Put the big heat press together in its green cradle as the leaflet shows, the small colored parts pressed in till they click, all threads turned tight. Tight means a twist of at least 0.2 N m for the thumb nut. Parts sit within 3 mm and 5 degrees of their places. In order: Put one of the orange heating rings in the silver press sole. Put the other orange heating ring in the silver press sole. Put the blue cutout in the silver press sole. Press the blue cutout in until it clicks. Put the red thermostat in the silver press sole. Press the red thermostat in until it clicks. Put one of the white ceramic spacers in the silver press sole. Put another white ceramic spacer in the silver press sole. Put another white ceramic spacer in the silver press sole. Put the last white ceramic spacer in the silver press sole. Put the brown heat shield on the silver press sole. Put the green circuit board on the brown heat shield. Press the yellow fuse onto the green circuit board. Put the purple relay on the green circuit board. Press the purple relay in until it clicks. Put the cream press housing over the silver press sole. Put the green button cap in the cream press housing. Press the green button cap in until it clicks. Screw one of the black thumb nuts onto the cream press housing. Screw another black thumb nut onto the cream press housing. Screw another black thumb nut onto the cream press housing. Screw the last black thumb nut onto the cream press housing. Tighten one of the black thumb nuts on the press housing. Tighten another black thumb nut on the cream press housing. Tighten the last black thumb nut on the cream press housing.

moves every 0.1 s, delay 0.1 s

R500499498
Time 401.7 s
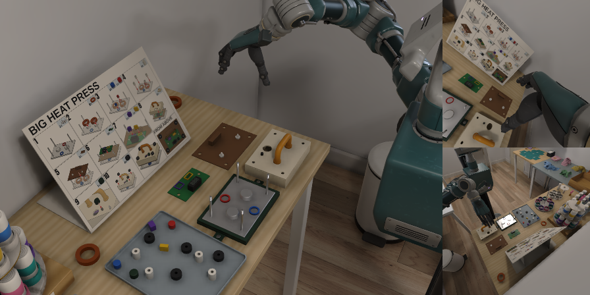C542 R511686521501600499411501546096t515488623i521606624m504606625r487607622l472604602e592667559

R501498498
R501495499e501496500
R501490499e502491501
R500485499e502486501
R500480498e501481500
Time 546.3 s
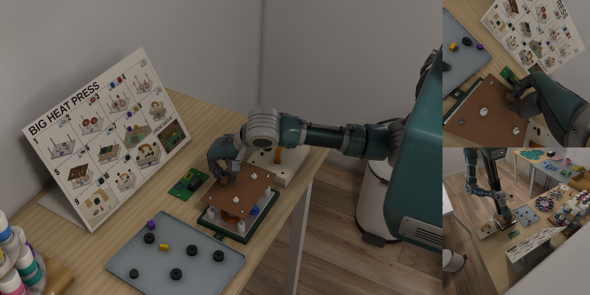C542 R501733482512599510413506549008t517533624i525557625m509556625r490543556l478542551e599692465

R500519499
R500522499
R500520499
R501513498
R500505498
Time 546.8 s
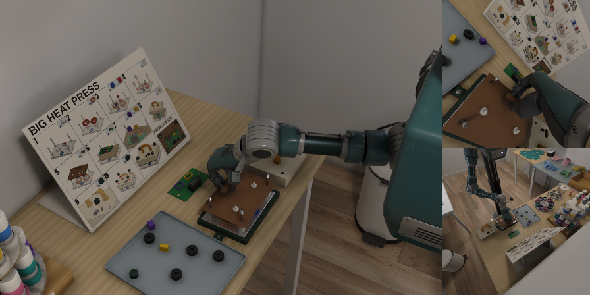C542 R501743483512599510413506549008t517533624i525557625m509556625r490543556l478542550e599693462

R500501499
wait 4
Rt500514496i499496499m498492497
Rt501500500i500499500m500499500
Rt500499500i500501500m500501500
R500497499t500499500i500502500m500502500
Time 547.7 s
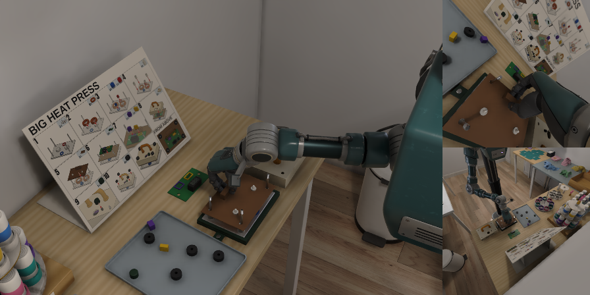C542 R501744483512599510413506549010t517532625i525557625m508556626r490543556l478542551e599693462

R500492499t500499499i500503499m500502499
R499486500t500498499m500503499
R491477505499500502500t499493499i500508500m500510499r500498503l500498503
R482474512498501503500t498494500i499509501m499511500r500499503
R469483522496503505500r500498506l501498506
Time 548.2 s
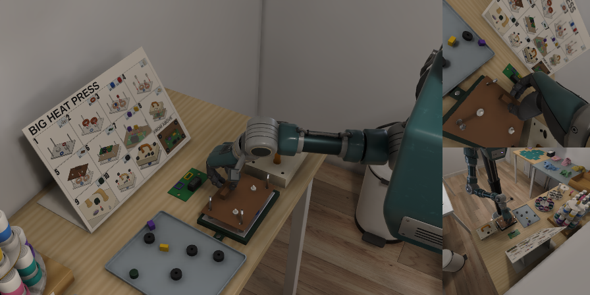C542 R500739483511599510413505549019t517528624i525562625m509562625r490543557l478542551e598693464

R461500528494504506500t499499500m498503500r500500504l500500504
R462513527494504507500r500500504l500500502
R469519521496504507500m499500500r500500502l500500502
R482520512498503505500r500500502
R492516505r500500502
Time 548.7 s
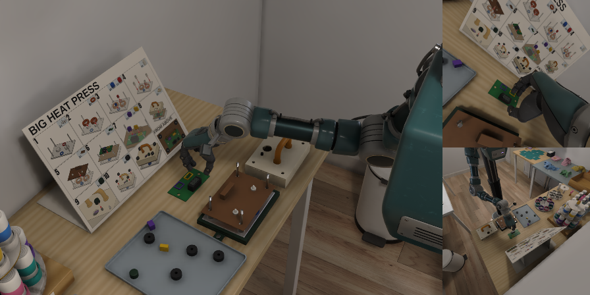C542 R481740496501600500416501554030t516524624i524569626m506569625r490541564l478540557e582691466

R499509501t499501500l501500501
Rr500499501l501500501
Rr500499501
R500500498500500500500l500499501
hold
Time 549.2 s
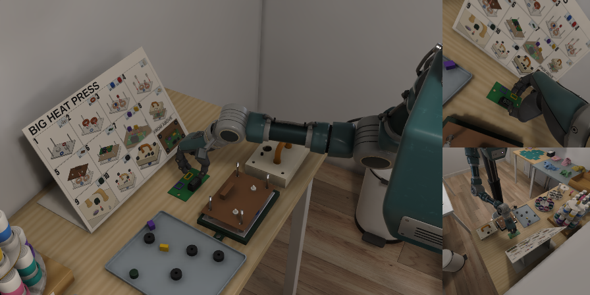C542 R480744497500600500416500555029t515525624i524569626m506569625r490540566l478539559e581691465

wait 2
R501503499
R500508499
R500517499
R499521499
R500519499
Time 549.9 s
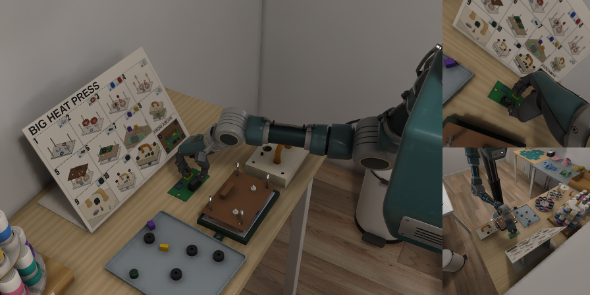C542 R480747497500600500416500555029t515525624i524569626m506569625r490540566l478539560e580691464

R500513499
R501506499
hold
hold
hold
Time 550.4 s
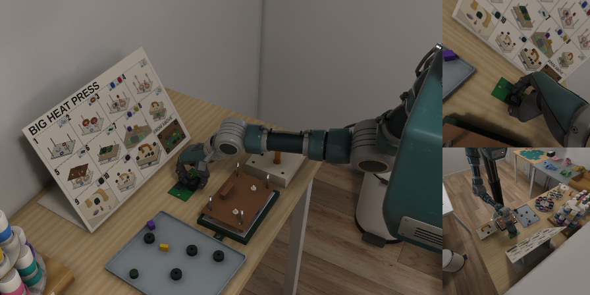C542 R480754497500600500416500555029t515525624i524569626m506569625r490540566l478539560e579692463

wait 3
R500499500t500504500i500494500m500495500
Rt500510500i500488500m500489500
R500499500t500510501m500489501
Rt500508500m500495500
Rt501502499i499496499
Rt501510496i498493497m499496497r500500498l501501498
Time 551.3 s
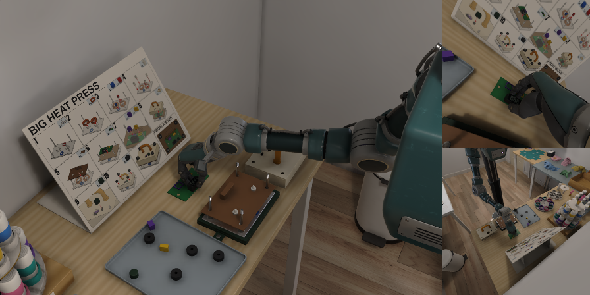C542 R480753498500600500416500555015t515531625i525560626m507560626r490540566l478539560e579691463

Rt502517494i498489496m499492496r500500497
R500500499t502521493i498489496m499491496l501501497
Ri498489496r500500497
Rr500500497l500500498
Rt503520493r500500497l500500498
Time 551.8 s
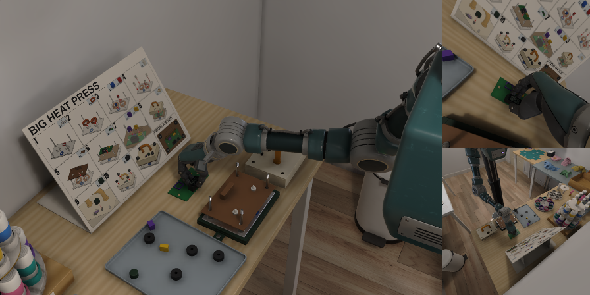C542 R480754498500600500416500555013t514531624i524559626m506560625r490540562l479540556e579691463

Rr500500497l500500498
hold
Rr500501497l500501498
hold
hold
R501494499m500491496r500501498l500501498
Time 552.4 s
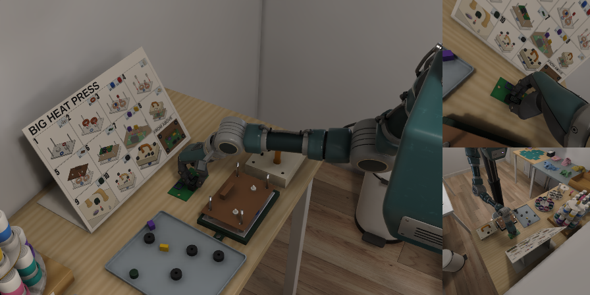C542 R480754498500600500416500555013t514532624i524559626m506560625r490541558l478541553e579691463

R501487498
R502474498
R504463496r499502499
R509454493500499500500
R515452489
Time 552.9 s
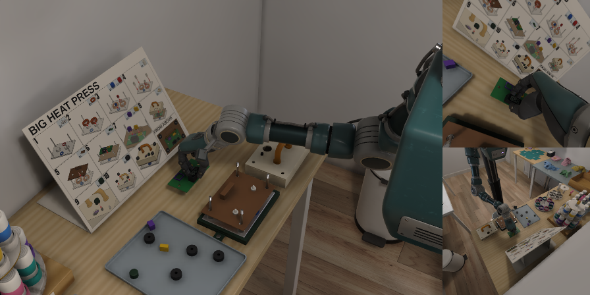C542 R481740497500600500416500554013t514532624i524559626m506560625r490543556l478542551e583691466

R524456484500498499500
R531463478
R538474473499498499500
R542484470e540499500
R544493470
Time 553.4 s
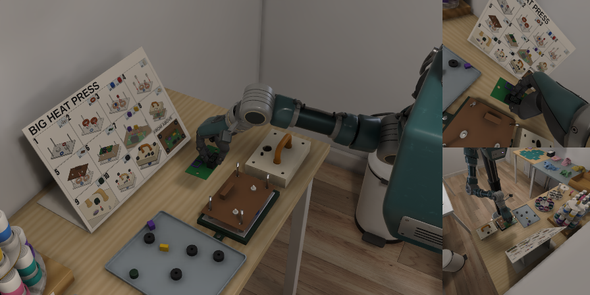C542 R495724487500600500415500552013t514532624i524559626m506560625r489543556l478542551e594691467

R544499470500499499500
R540505472
R534509475499499499500
R522511484
R511511492
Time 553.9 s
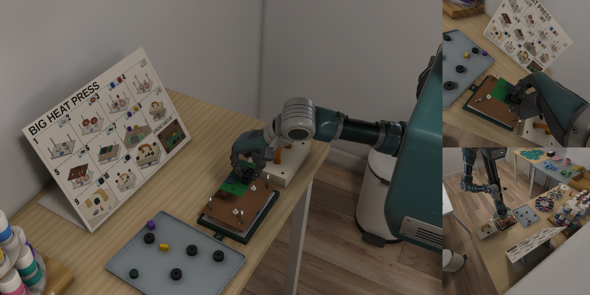C542 R516725474501600499414501551013t514532624i524559626m506560625r489543556l478542551e617690462

R503507497
hold
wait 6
R500500499
hold
R500500499
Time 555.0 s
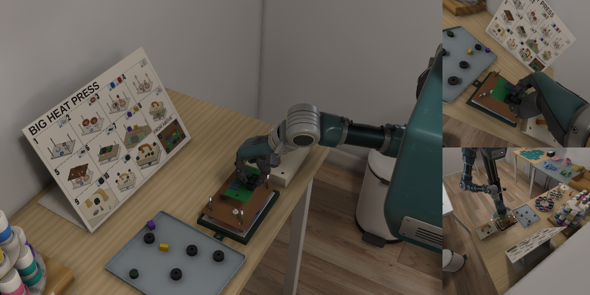C542 R516727473501600499414502551013t514532624i524559626m506560625r489543556l478542551e618690461

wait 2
R500504499
R500510499500501501500
R500519499500503501500
R500524499500504501500
R500522498
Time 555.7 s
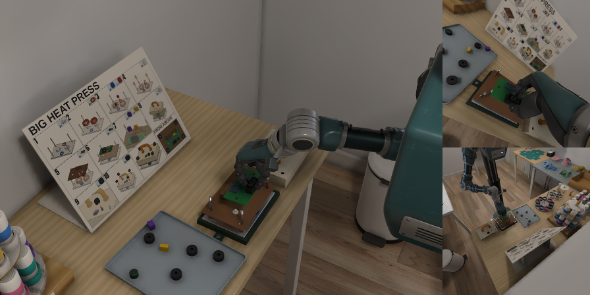C542 R516733474500600498415501553013t514532624i524559626m506560625r489543556l478542551e619691458

R500516499t504520493
R500511499
R500508499500501500500
R500506498
R500505499
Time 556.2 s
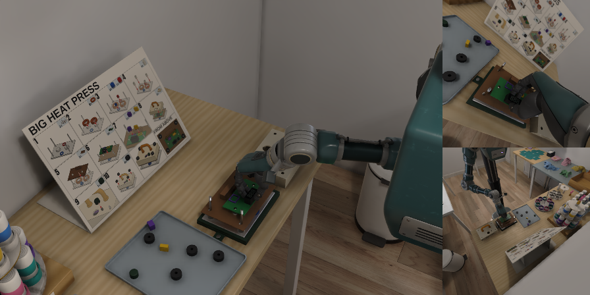C542 R516740474500600498416501555013t515532624i524559626m506560625r489543556l478542551e619693456

R501504499
R500501499
hold
hold
hold
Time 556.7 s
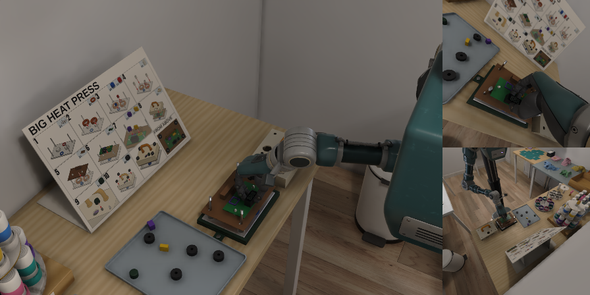C542 R516741473500600498417501555013t515532624i524559626m506560625r489543556l478542551e619693455

R500500499
R499500500
R499501500
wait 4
Rt502511497i499494498m500496498
Rt499500500i500499500m500499500
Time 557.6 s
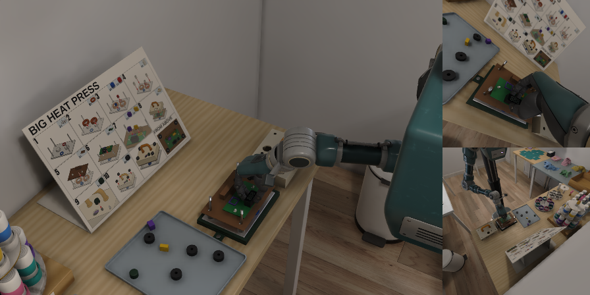C542 R516742474500600498417501555013t514531624i524559626m506560625r489543556l478542551e618693455

Rt500499500i500501500m500501500
R500499499t500499500i500502500m500502500
R500495499t500499500i500503500m500503500
R500490498t500498500i500503500m500503500
R500487498t501496500i500507500m500505500r500498504l500499503
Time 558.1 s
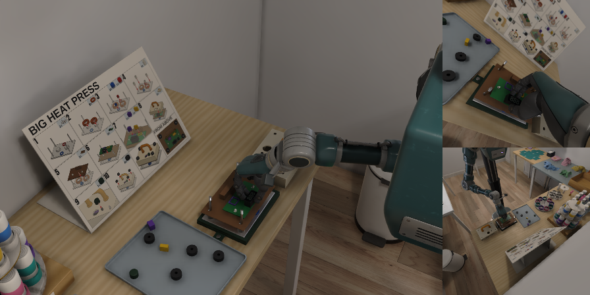C542 R515741474500600498417501555019t514528625i524561626m506562625r489543556l478542551e618693456

R501488499t501497500r500499504
R501492499t501500500i499504500r500498507l501498506
Rr500500504l501499503
Rr500500503l500500503
Rr500500502l500500502
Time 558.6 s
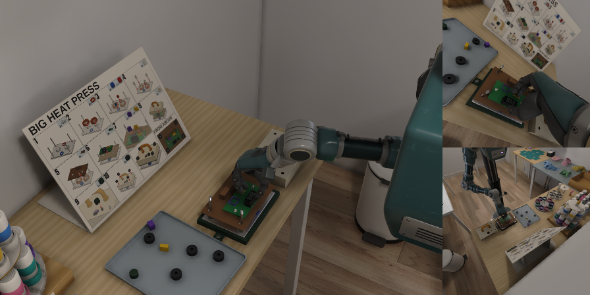C542 R516737474500600498417501555026t515527625i523567626m506567625r490541563l478540557e618692456

hold
Rt500496501i500505501m499497498
R500499499t500484502i498518502m499484486r500499501
Rt500471500i495530500m499479470
Rt500468498i493531497m500482459r500500502l501500501
Rt501476497i494520496m501493466r500500501
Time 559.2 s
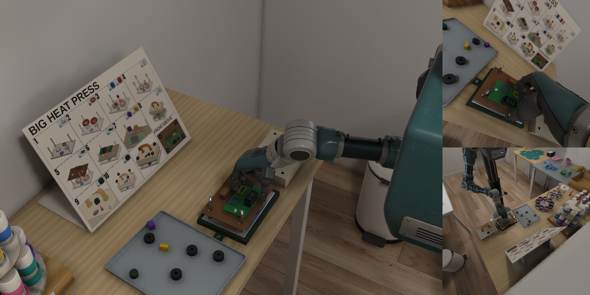C542 R515737474500600498417501555056t515500626i519597626m505545594r490540565l478540558e618692456

Rt500488497m501498484
Rm501499494
Rm500500497l500499501
Rt500499500
Rt500504501i499499500
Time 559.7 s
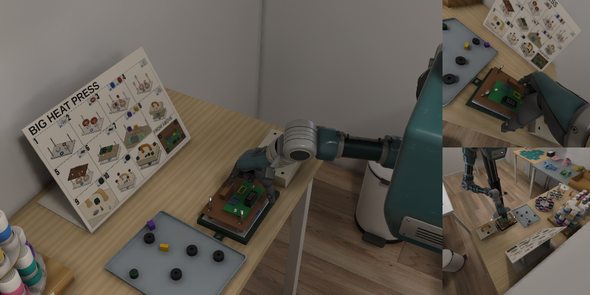C542 R515737474500600498417501555071t515488623i516605624m506543575r490540566l478539560e618692456

R500498499500498500500t500513502i499494502
R500495499501496500500t500516501i500489501
R500489499501492500500t500513500i500489500
R500485498500487500500t500511500i500491500
R498482497500483500500t500512500i500490500
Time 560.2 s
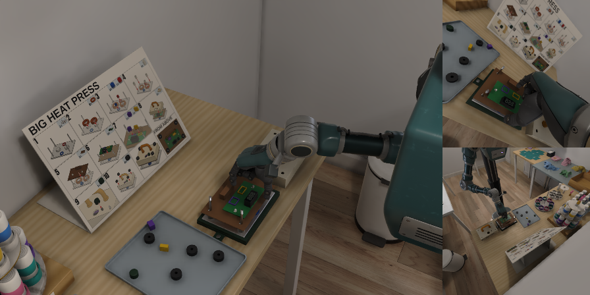C542 R515733474500600499411501546046t515506624i515590626m506543574r490540566l478539560e619690462

R497482496500481500500t500515500i500489500
R495483495500480500500t500512500i500491500
R493485495500480500500t500510500i500490500
R491488494500480500500t500508500i500488500
R489490492500480501500t500507500i500487500
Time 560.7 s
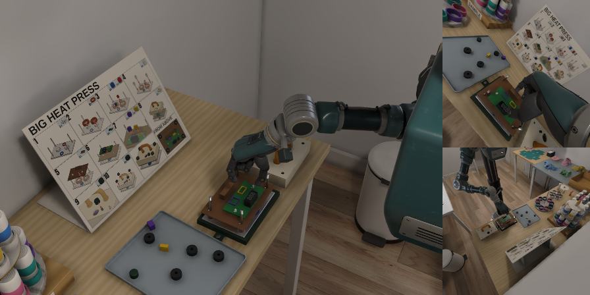C542 R512725472500600499401501513020t515524625i515574626m506543574r490540566l478539560e617681475

R488492491500480500500t500503499i500494499l501500499
R486494491500480500500t500499500i500497500l501500500
R484496490500480500500t500499500i500497500
R482499489500480500500t501508499i501490498m500500498r500500499l500501499
R481501487500480500500t500502500i500498500m500501500r500500501l500501500
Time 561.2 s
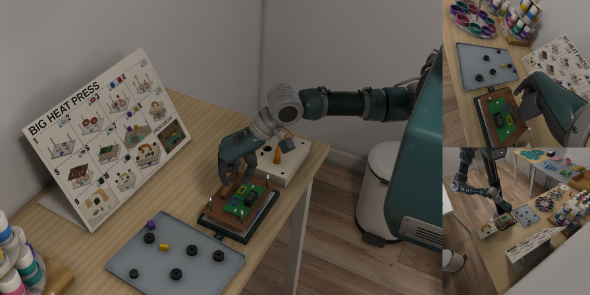C542 R504723468501600499403500477011t515528624i516564625m506543574r490540566l479539559e608677483

R479503486500480500500t500501500r500500501
R477505485501481501500m500500501
R475507485501481501500
R476508485500480500500
R476508485500480500500
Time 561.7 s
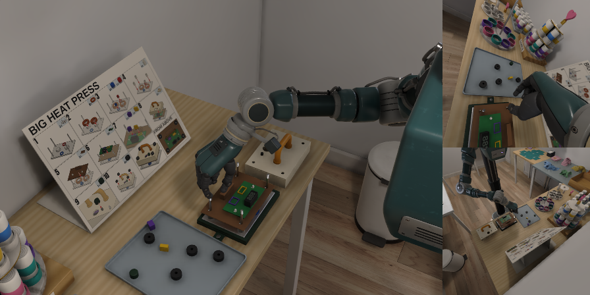C542 R492726461500600500416500445010t515529624i515565626m506544574r490540566l479540560e591679483

R474510484500480500500
R470512482501480500500
R468513481501480500500
R469513481501480501500
R473513483500480501500
